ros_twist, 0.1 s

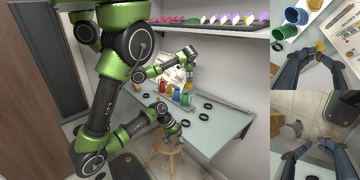R 271 -271 860, 10 -2 -99, -46 89 -7, 13, tips 0 -16 146, 12 14 147, -12 14 147. L 673 -31 1016, 11 -10 -99, 73 68 1, 0, tips 0 7 144, 12 -5 146, -12 -5 147. Base. Camera -102 -568 1484, 42 74 -52, 84 -53 -8

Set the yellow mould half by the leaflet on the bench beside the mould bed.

right_twist: {linear: {x: 0.000, y: 0.000, z: 0.000}, angular: {x: 0.00, y: 0.00, z: 0.00}}
right_gripper: {position: 0.013}
right_thumb: {thumb_x: 0.000, thumb_y: 0.000, thumb_z: 0.000}
right_index: {index_x: 0.000, index_y: 0.000, index_z: 0.000}
right_middle: {middle_x: 0.000, middle_y: 0.000, middle_z: 0.000}
left_twist: {linear: {x: -0.171, y: 0.126, z: 0.016}, angular: {x: 0.20, y: -0.26, z: -0.97}}
left_gripper: {position: 0.000}
left_thumb: {thumb_x: 0.000, thumb_y: 0.000, thumb_z: 0.000}
left_index: {index_x: 0.000, index_y: 0.000, index_z: 0.000}
left_middle: {middle_x: 0.000, middle_y: 0.000, middle_z: 0.000}
cmd_vel: {linear: {x: 0.000, y: 0.000}, angular: {z: 0.00}}
